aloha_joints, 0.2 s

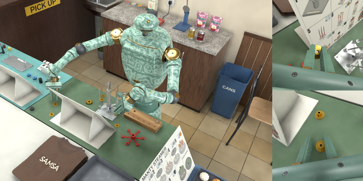R joints 67 50 -61 59 119 -57 -34, 670 -370 54, 53 45 -72, 65 -76 -1, 27. L joints 68 29 -36 88 96 -100 18, 637 152 202, 40 -48 -78, -77 -64 0, 13. Torso joints 279. Base. Camera 1607 845 1356, -67 -39 -63, -54 84 6
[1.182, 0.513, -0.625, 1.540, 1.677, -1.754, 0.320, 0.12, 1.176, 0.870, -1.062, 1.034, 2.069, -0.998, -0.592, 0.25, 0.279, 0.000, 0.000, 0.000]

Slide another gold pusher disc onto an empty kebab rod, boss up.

[1.231, 0.538, -0.665, 1.677, 1.790, -1.830, 0.457, 0.00, 1.176, 0.869, -1.063, 1.032, 2.068, -0.998, -0.592, 0.25, 0.279, 0.000, 0.000, 0.000]
